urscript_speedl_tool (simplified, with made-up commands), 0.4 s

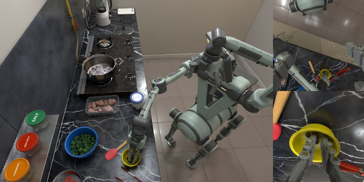R -23 915 344, -16 94 -31, 92 3 -38, 13. L 296 579 558, 0 100 0, 60 0 -80, 116. Camera 1786, 0 74 67, 100 0 0

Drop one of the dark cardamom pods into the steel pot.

right: speedl(in_tool([0.034, 0.009, -0.012, 0.00, 0.06, 0.00]), a=5)
right: rq_move(226)
left: speedl(in_tool([0.000, 0.000, 0.000, 0.00, 0.00, 0.00]), a=5)
left: rq_move(0)
